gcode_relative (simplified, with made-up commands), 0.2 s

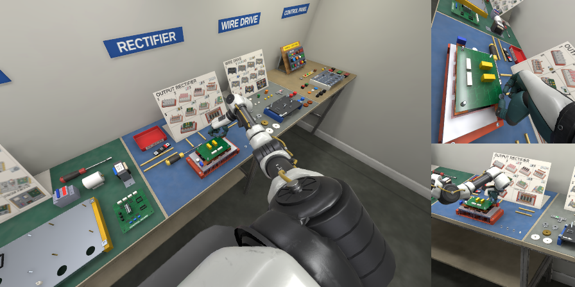R 512 -441 83, 4 6 -100, 59 80 7, 7, tips 17 31 106, 18 62 108, 6 43 73, -10 41 65, -22 39 59. Base. Head -39 48. Camera 55 -55 698, 52 -42 -75, -63 -77 0

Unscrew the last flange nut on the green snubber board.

G91 G1 X-1.1 Y-0.8 Z2.1 A0.0 B0.1 C-13.8 S7.0
M100 (ring) 0.0 -1.0 0.0
